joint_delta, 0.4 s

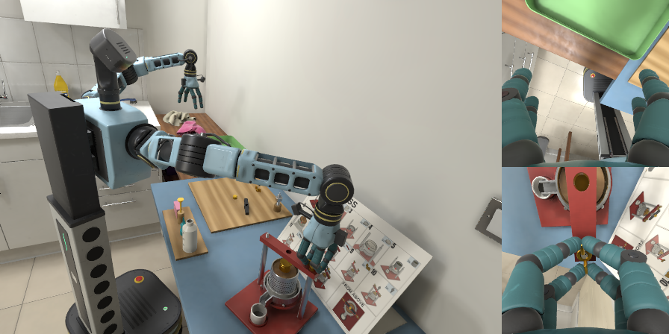R joints 38 116 -61 52 -61 88 126, 158 -766 1013, 0 0 -100, 100 -9 0, 0, tips 18 -11 129, 19 3 129, -19 8 131, -19 -6 130. L joints 120 32 -101 69 -68 104 -53, 536 199 1131, 0 0 -100, 0 -100 0, 112, tips 19 66 131, 19 -66 131, -19 -66 131, -19 66 131. Torso joints 659. Base. Camera -354 -947 1508, 70 56 -45, 66 -75 10

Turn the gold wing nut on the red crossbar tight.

R500498502498498502459500t501519491i500475483m500466477r500529480 B500500500
